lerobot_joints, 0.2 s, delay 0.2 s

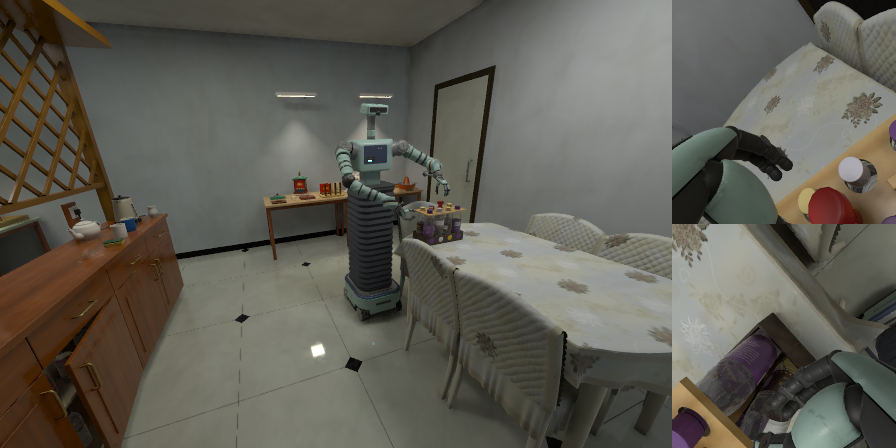R joints 49 21 -75 64 125 -38 116, 443 84 211, 1 100 0, 0 0 -100, 24, tips 13 21 104, 18 58 106, 3 59 105. L joints 24 58 -31 119 60 -94 86, 446 290 323, 0 0 -100, -99 -16 0, 54, tips 13 -6 104, 20 -72 105, 5 -73 105. Torso joints 449. Base. Camera 1753 -873 675, -90 29 -31, 32 95 -4
{"right_j1.pos": 49.3, "right_j2.pos": 21.4, "right_j3.pos": -74.8, "right_j4.pos": 64.3, "right_j5.pos": 124.9, "right_j6.pos": -38.3, "right_j7.pos": 115.7, "right_grip.pos": 30, "right_thumb_x.pos": 13.0, "right_thumb_y.pos": 21.4, "right_thumb_z.pos": 104.4, "right_index_x.pos": 17.6, "right_index_y.pos": 58.2, "right_index_z.pos": 105.7, "right_middle_x.pos": 3.5, "right_middle_y.pos": 58.6, "right_middle_z.pos": 105.0, "left_j1.pos": 23.5, "left_j2.pos": 57.9, "left_j3.pos": -30.7, "left_j4.pos": 118.5, "left_j5.pos": 60.0, "left_j6.pos": -94.1, "left_j7.pos": 86.0, "left_grip.pos": 67, "left_thumb_x.pos": 12.6, "left_thumb_y.pos": -6.0, "left_thumb_z.pos": 104.3, "left_index_x.pos": 20.0, "left_index_y.pos": -72.3, "left_index_z.pos": 105.3, "left_middle_x.pos": 5.1, "left_middle_y.pos": -73.1, "left_middle_z.pos": 105.1, "t1.pos": 449.1, "forward.pos": 0.0, "left.pos": 0.0, "turn_left.pos": 0.0}

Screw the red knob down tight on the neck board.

{"right_j1.pos": 51.2, "right_j2.pos": 13.7, "right_j3.pos": -74.8, "right_j4.pos": 56.8, "right_j5.pos": 124.5, "right_j6.pos": -38.6, "right_j7.pos": 116.0, "right_grip.pos": 33, "right_thumb_x.pos": 13.0, "right_thumb_y.pos": 19.6, "right_thumb_z.pos": 104.6, "right_index_x.pos": 17.7, "right_index_y.pos": 58.8, "right_index_z.pos": 105.8, "right_middle_x.pos": 3.5, "right_middle_y.pos": 58.8, "right_middle_z.pos": 105.4, "left_j1.pos": 23.5, "left_j2.pos": 57.9, "left_j3.pos": -30.7, "left_j4.pos": 118.6, "left_j5.pos": 60.0, "left_j6.pos": -94.1, "left_j7.pos": 86.1, "left_grip.pos": 67, "left_thumb_x.pos": 12.6, "left_thumb_y.pos": -6.0, "left_thumb_z.pos": 104.4, "left_index_x.pos": 20.1, "left_index_y.pos": -72.2, "left_index_z.pos": 105.3, "left_middle_x.pos": 5.1, "left_middle_y.pos": -73.1, "left_middle_z.pos": 105.1, "t1.pos": 449.1, "forward.pos": 0.0, "left.pos": -0.1, "turn_left.pos": 0.0}
